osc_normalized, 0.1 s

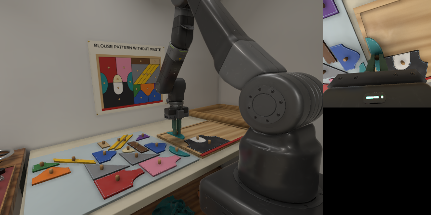R 530 -94 859, 0 1 -100, -12 -99 -1, 12. Base. Camera -90 387 1128, 83 -53 -18, -55 -84 -4

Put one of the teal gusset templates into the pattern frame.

[0.001, -0.003, -0.005, 0.000, 0.000, 0.000, 1.00, 0.000, 0.000, 0.000]
